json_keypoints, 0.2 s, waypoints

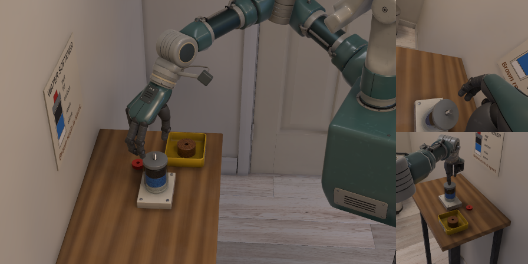R 526 97 145, -1 0 -100, 25 97 0, 63, tips 15 8 124, 24 86 125, 6 86 126, -10 40 66, -21 39 59. Base. Camera -75 1007 985, 38 -71 -60, -88 -47 0
{"arm": {"points": [526.5, 97.3, 264.7, 515.7, 56.4, 144.9, 536.2, 137.2, 144.5], "thumb": [14.7, 7.6, 124.2], "index": [24.1, 86.0, 125.3], "middle": [6.1, 85.9, 125.5], "ring": [-10.1, 40.4, 65.8], "little": [-21.2, 39.1, 59.3]}, "base": [0.0, 0.0, 0.000]}

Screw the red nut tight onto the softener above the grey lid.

{"arm": {"points": [550.3, 81.3, 260.0, 539.0, 40.5, 140.2, 559.6, 121.4, 139.9], "thumb": [14.7, 7.9, 124.2], "index": [24.1, 86.2, 125.3], "middle": [6.1, 86.4, 125.5], "ring": [-10.2, 39.8, 65.1], "little": [-20.7, 39.2, 59.7]}}
